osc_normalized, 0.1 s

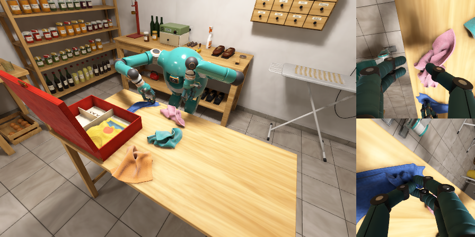R 461 2 40, -31 39 -87, -53 69 50, 0, tips 0 -8 144, 12 3 147, -12 -5 143. L 443 273 139, -1 -1 -100, 99 -17 -1, 35, tips 0 27 145, 12 -25 147, -12 -26 147. Base. Camera 1271 660 714, -68 -37 -63, -51 86 5

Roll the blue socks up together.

[0.000, -0.001, -0.007, 0.019, 0.017, 0.000, 1.00, 0.000, 0.000, 0.000, 0.000, 0.000, 0.000, 0.000, 0.000, 0.000, 0.000, 0.000, 0.000, 0.000, 0.000, 0.000, 0.45, 0.000, 0.000, 0.000, 0.000, 0.000, 0.000, 0.000, 0.000, 0.000, 0.000, 0.000, 0.000]
